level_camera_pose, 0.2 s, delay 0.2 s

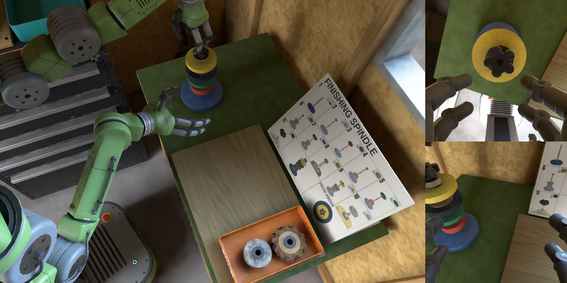R -54 834 510, 66 50 56, 65 0 -76, 116, tips 18 -66 147, 18 66 147, -18 66 147, -18 -66 147. L -45 775 712, 1 100 1, 65 0 -76, 52, tips 18 34 147, 18 -34 147, -18 -34 147, -18 34 147. Base. Camera 1073, 2 90 44, 100 -2 0
R487709377566550556565500424116t500500500i500500500m500500500r500500500 L489694428501600501565500424052t500500500i500500500m500500500r500500500 B500500500

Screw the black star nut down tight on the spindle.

R486708377566550556565500424116 L475691421499600500565500424052i500499500
